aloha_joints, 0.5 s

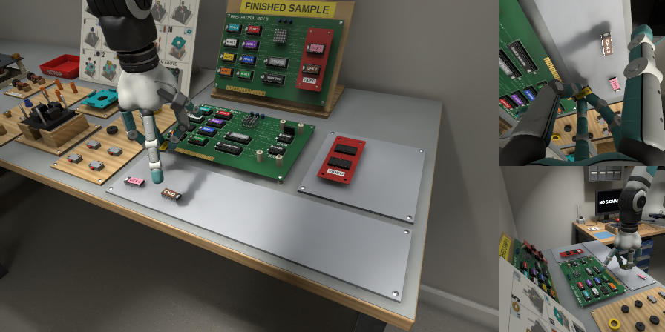R joints -30 40 114 0 25 -96, 465 235 63, 0 0 -100, -59 81 0, 13, tips 0 -15 146, 101 -33 139, 8 12 146, -8 12 146, -101 -33 139. Torso joints 807. Camera 269 -257 406, 48 60 -64, 74 -67 -7
[-0.525, 0.699, 1.995, -0.004, 0.444, -1.674, 0.08, 0.000, -0.015, 0.146, 0.101, -0.033, 0.139, 0.008, 0.012, 0.146, -0.008, 0.012, 0.146, -0.101, -0.033, 0.139, 0.807]

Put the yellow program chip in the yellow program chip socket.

[-0.562, 0.853, 1.660, -0.002, 0.627, -2.615, 0.00, 0.000, -0.006, 0.142, 0.095, -0.031, 0.143, 0.006, 0.007, 0.143, -0.005, 0.005, 0.142, -0.100, -0.033, 0.140, 0.807]
